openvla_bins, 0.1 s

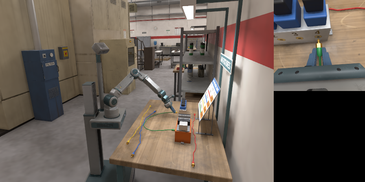R 385 212 1895, 59 81 6, -28 27 -92, 14. Base. Camera 800, -3 -96 -28

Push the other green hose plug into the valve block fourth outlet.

131 128 127 128 128 128 0 128 128 128
